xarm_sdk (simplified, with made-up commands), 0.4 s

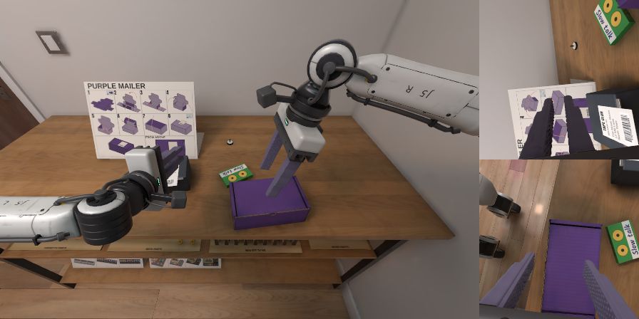R 451 -32 195, -4 25 -97, 98 18 1, 74. L 516 217 190, 94 0 -35, -35 -6 -94, 17. Base. Head 6 43. Camera 153 8 527, 73 7 -68, 10 -99 0
right.set_servo_cartesian([451.3, -32.1, 194.8, 179.6, -14.8, 100.3])
right.set_gripper_position(489)
left.set_servo_cartesian([515.9, 216.6, 190.5, -110.4, -3.5, -88.9])
left.set_gripper_position(110)
base.move(0.0, 0.0, 0.0)
head.move(5.8, 42.9)

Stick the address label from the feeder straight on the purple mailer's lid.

right.set_servo_cartesian([451.3, -32.1, 194.4, 179.6, -14.9, 100.3])
left.set_servo_cartesian([480.1, 248.1, 132.9, -125.2, -2.2, -78.4])
base.move(0.1, -0.1, 0.0)
